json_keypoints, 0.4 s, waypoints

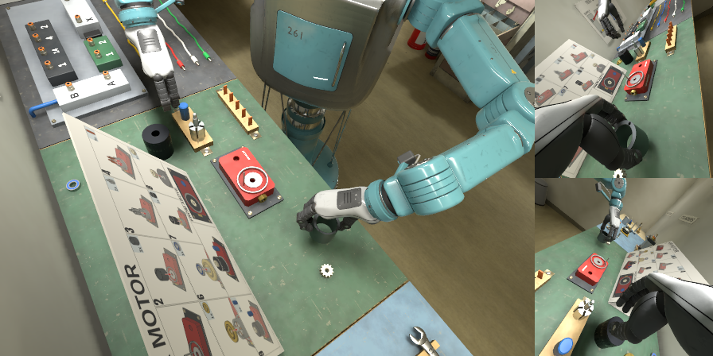R 495 -193 144, 1 0 -100, 71 71 1, 26, tips 15 26 124, 24 68 125, 7 67 125. L 578 204 64, 0 1 -100, -30 95 1, 45, tips 16 -16 124, 21 -76 125, 4 -76 125. Base. Camera 879 171 621, -52 -17 -84, -42 91 8
{"right": {"points": [494.4, -192.9, 263.7, 479.0, -209.4, 143.5, 511.8, -176.5, 143.8], "thumb": [15.1, 25.9, 124.2], "index": [23.9, 67.6, 124.9], "middle": [6.6, 67.2, 124.9]}, "left": {"points": [577.9, 202.7, 183.8, 568.2, 234.6, 64.1, 587.5, 172.9, 63.5], "thumb": [15.6, -16.3, 124.2], "index": [21.0, -75.9, 125.5], "middle": [3.6, -76.0, 125.3]}, "base": [0.0, 0.0, 0.000]}

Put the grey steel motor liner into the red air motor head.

{"right": {"points": [494.2, -193.0, 263.6, 478.8, -209.6, 143.5, 511.7, -176.6, 143.8], "thumb": [15.3, 26.2, 124.6], "index": [23.9, 67.7, 124.9], "middle": [6.6, 66.6, 124.9]}, "left": {"points": [568.7, 164.0, 225.5, 550.1, 181.2, 105.6, 587.1, 147.7, 105.4], "thumb": [17.5, -43.3, 118.1], "index": [20.3, -58.4, 122.0], "middle": [4.1, -66.5, 123.0]}, "base": [0.1, 0.1, 0.000]}
